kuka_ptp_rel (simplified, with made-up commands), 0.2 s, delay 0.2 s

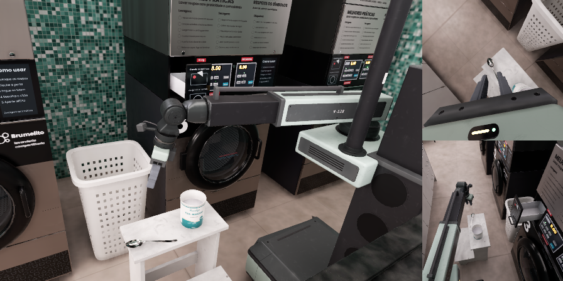R joints -77 211 -4 -76 -164, 247 768 779, 12 22 -97, 88 -48 0, 26. Torso joints 527. Camera -522 1054 1331, 75 -50 -43, -51 -85 8

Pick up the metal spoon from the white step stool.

SET_torso({t1 -3.8})
